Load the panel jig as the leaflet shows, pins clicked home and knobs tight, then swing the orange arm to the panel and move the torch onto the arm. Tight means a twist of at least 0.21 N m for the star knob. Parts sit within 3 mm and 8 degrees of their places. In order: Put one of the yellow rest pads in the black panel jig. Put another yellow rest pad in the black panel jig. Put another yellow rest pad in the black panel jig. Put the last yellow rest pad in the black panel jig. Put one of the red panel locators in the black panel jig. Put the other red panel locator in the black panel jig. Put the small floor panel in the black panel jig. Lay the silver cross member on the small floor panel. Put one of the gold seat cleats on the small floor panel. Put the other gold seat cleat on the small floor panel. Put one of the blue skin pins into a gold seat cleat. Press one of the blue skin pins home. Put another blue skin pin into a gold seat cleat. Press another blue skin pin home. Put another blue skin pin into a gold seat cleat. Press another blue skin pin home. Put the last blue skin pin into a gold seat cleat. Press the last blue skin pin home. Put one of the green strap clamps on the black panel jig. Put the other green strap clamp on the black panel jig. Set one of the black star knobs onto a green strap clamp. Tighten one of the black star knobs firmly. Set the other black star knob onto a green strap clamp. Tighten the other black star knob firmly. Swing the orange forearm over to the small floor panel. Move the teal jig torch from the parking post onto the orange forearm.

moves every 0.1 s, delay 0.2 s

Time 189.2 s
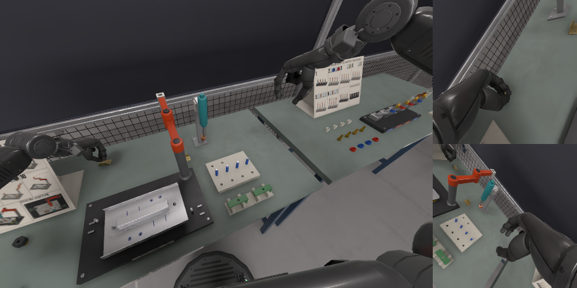C547 R551558354500600500432500573034t515523625i524571626m506572626r490540566l479539559e621535286 L383624347499600500477500403000t516455622i523448624m506450623r490457556l478458551e365570247 E491547

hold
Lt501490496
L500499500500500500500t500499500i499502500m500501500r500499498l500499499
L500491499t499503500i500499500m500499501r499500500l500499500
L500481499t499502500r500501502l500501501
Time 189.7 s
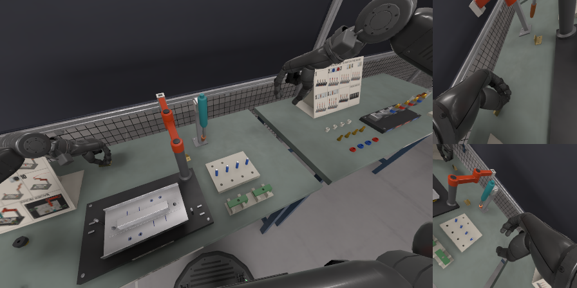C547 R551558354500600500432500573034t515523625i524571626m506572626r490540566l479539559e621535286 L390621342500600500455500411000t516455622i523447624m506450624r490457556l478458551e364568246 E491547

L496479503500496500500t499502500i500499500m500498500r500501502l500501501
L490485508500492500500t499506501i500496500m501493500r500502506l501503503
L483499512500487500500t499510502i500492501m501489501r500501504l501502505
L478511516500483500500t500509501m500490501r500502507l501502507
L476519517500481500500
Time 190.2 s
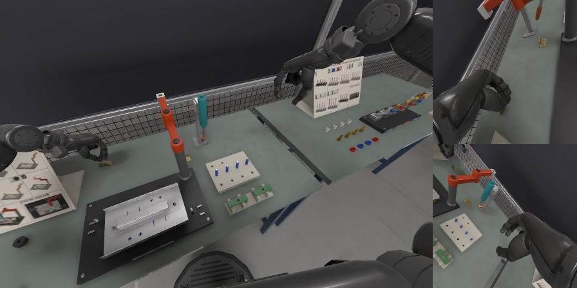C547 R551558354500600500432500573034t515523625i524571626m506572626r490540566l479539559e621535286 L388615344500600501460500408000t515459623i523445625m506447624r490458558l478459552e363567246 E491547

L476521518500480500500r500501504l500500503
L476521517500480500500t500501500r500500502
L477521517500481500500l500500501
L478521516500482501500
L481519514500483501500
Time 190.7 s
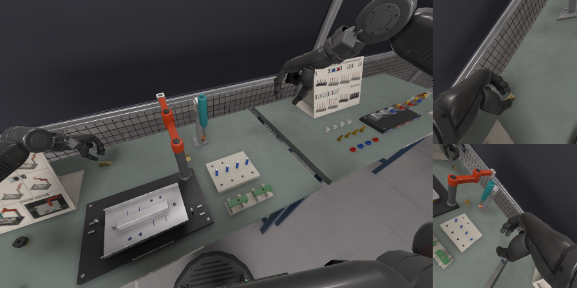C547 R551558354500600500432500573034t515523625i524571626m506572626r490540566l479539559e621535286 L376624353501600500492500400015t515468624i523438626m506437625r490460565l478461559e366570251 E491547

L487518509501489501500
L493517504501495501500
L498512501
L500504500
L500499499500500500500
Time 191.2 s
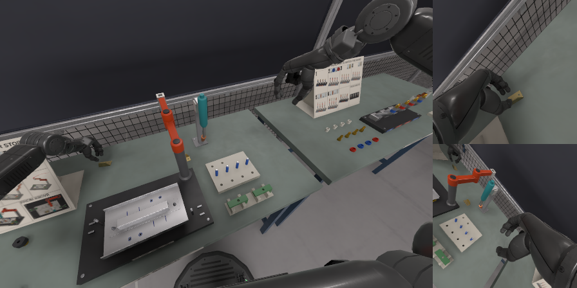C547 R551558354500600500432500573034t515523625i524571626m506572626r490540566l479539559e621535285 L368634359500600500515500401016t515468624i523438626m506437625r490460566l478461559e370575257 E491547

hold
hold
hold
L498505497
L496511496500499500500
L496516496
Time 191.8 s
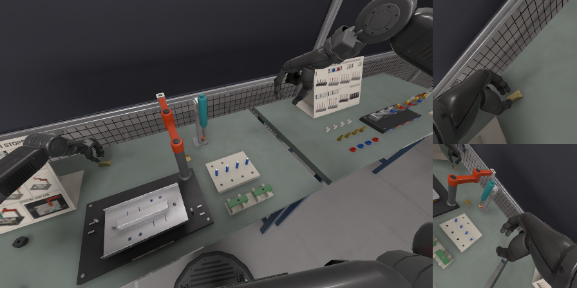C547 R551558354500600500432500573034t515523625i524571626m506572626r490540566l479539559e621535286 L368635359500600500515500401016t515468624i523438626m506437625r490460566l478461559e370576258 E491547

L499516498
L500513499
L501509499
L501504499
hold
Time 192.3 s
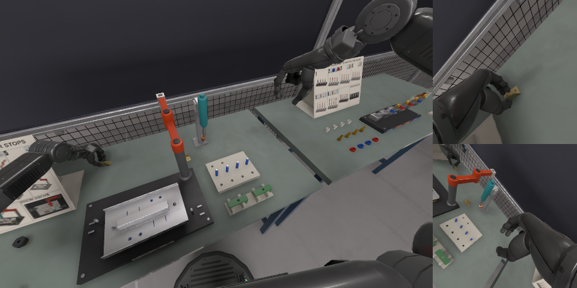C547 R551558354500600500432500573034t515523625i524571626m506572626r490540566l479539559e621535286 L367642358500600500516500401016t515468624i523438626m506437625r490460566l478461559e371578258 E491547

L500499499
Lt500498500i500504500m500503500
Lt500496500i500506500m500505500
Lt500496500i500506499
Lt500496500i500507499m500505500
Lt500496500i500506500m500505500
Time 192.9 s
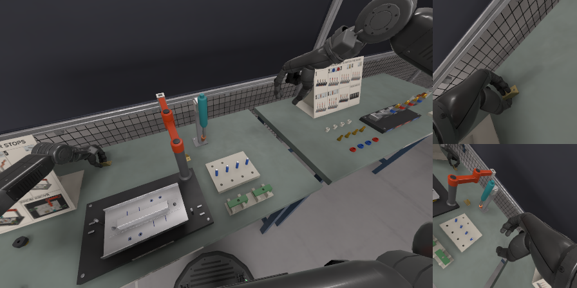C547 R551558354500600500432500573034t515523625i524571626m506572626r490540566l479539559e621535286 L367644358500600500516500401011t515467624i523441626m506440625r490460566l478461559e371579258 E491547

Lt500496500m500505500
Lt500496500m500505500
Lt500497499i499503499m500501499
Lt501490496i499506497m500503497r500500498l501499498
Lt502484493i498508496m500506495r500500497
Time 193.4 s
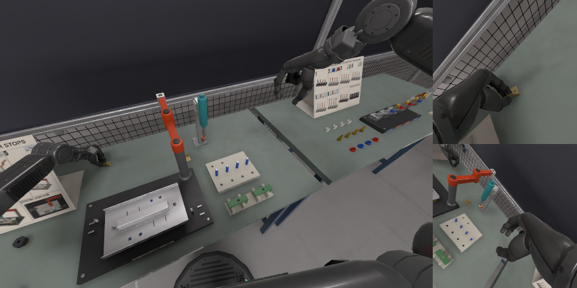C547 R551558354500600500432500573034t515523625i524571626m506572626r490540566l479539559e621535286 L367644358500600500516500401001t515463625i524448626m506446626r490460566l478461559e371579258 E491547

Lt502484493l501499497
Lt502484494i498508497m499507497r500500497
Lt502485495r500500497l501500498
Ll500500498
Lr500500497l500500498
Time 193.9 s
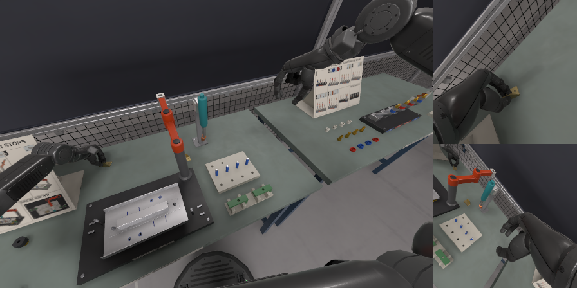C547 R551558354500600500432500573034t515523625i524571626m506572626r490540566l479539559e621535286 L367644358500600500516500401000t515461623i524449625m507447624r490460563l479460556e371579258 E491547

hold
L500497499r500499497l500499498
L500495499
L501488499e496491499
L503478499t502485494i497509496r500499498l500499498e495490497
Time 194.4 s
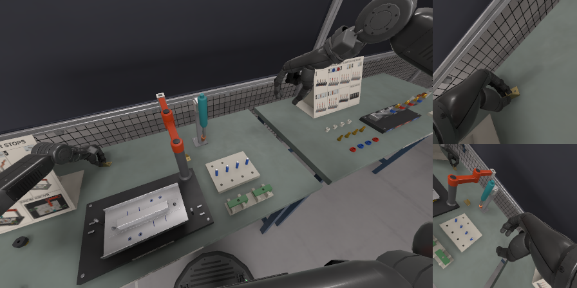C547 R551558354500600500432500573034t515523625i524571626m506572626r490540566l479539559e621535286 L367644358500600500516500401000t515461624i525449625m506447625r490459558l479460553e371579258 E491547

L509475495501506500500e493489493
L519480489500517500500
L530486483500527500500r499498499
L539489479500534500500
L545491476500538500500
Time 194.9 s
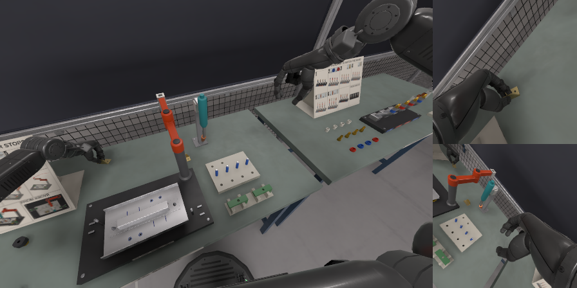C547 R551558354500600500432500573034t515523625i524571626m506572626r490540566l479539559e621535286 L372635356500600500501500400000t515461624i524449625m506447625r490458556l478458551e369575255 E491547

L547490473500540499500
L545489471499540499500
L541489469499540500500
L537488468500540500500
L532487466500540499500
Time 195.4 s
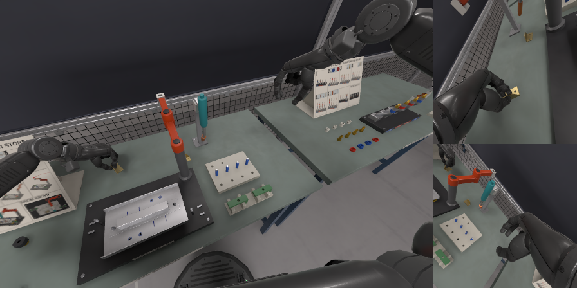C547 R551558354500600500432500573034t515523625i524571626m506572626r490540566l479539559e621535286 L394630343499600500439500421000t515461624i524449625m506447625r490457556l478458551e366573250 E491547

L530487465499540499500
L528486463499540499500e500497503
L527486463499540500500e500496505
L525486463499540500500e501497507
L525488463499540500500
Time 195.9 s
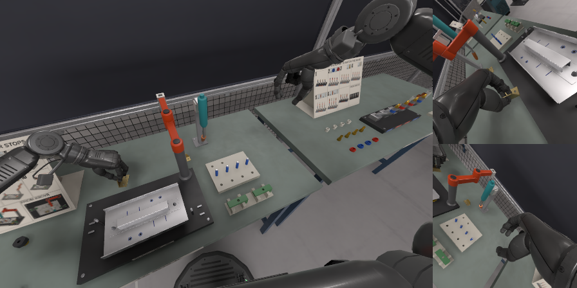C547 R551558354500600500432500573034t515523625i524571626m506572626r490540566l479539559e621535286 L409624326499600501402500478000t515461624i524449625m506447625r490457556l478458551e366572249 E491547

L524490463499539500500
L525493459499540500500
L526496454499540500500
L526499452499540500500
L523502454499539500500
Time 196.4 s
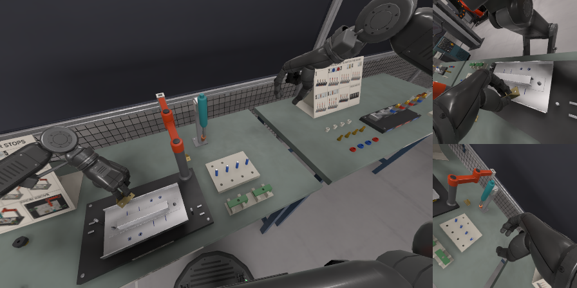C547 R551558354500600500432500573034t515523625i524571626m506572626r490540566l479539559e621535286 L421619306499600501411499546000t515461624i524449625m506447625r490457556l478458551e367572252 E491547

L519506462499534500500
L514511470499526500500
L509515481499516500500e504506505
L505518490
L502516496
